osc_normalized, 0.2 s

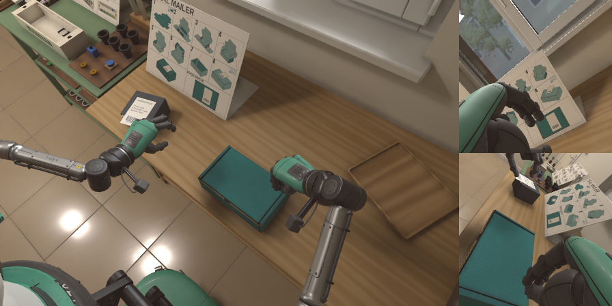R 546 -95 156, 3 17 -98, 16 97 18, 0, tips 15 42 124, 24 50 125, 7 50 125, -10 40 61, -21 40 55. L 471 235 170, 60 10 -80, -79 -12 -60, 32, tips 15 -23 124, 23 -69 125, 6 -69 125, -10 -40 66, -21 -39 60. Base. Camera 267 -259 870, 33 39 -86, 65 -75 -9

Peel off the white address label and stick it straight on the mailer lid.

[0.000, 0.000, 0.000, 0.000, 0.000, 0.000, 1.00, 0.000, 0.000, 0.000, 0.006, 0.007, 0.001, 0.000, 0.000, 0.000, 0.000, 0.006, -0.002, -0.004, 0.001, -0.007, -0.064, 0.189, -0.031, 0.026, -0.116, 0.045, 0.35, 0.003, -0.006, 0.000, 0.000, -0.008, 0.000, 0.000, -0.006, 0.000, 0.000, 0.000, 0.000, 0.000, 0.000, 0.000, 0.000, 0.000, 0.000]
